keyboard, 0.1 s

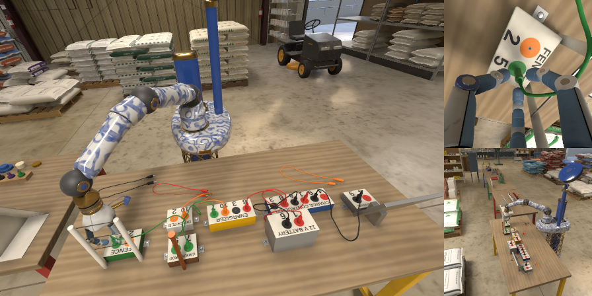R -414 631 366, 3 100 -7, 15 -7 -99, 27, tips 0 -21 146, 19 11 146, -18 11 146. Base. Camera 714, -3 60 80, 100 6 0

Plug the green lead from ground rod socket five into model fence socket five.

> r2 x1
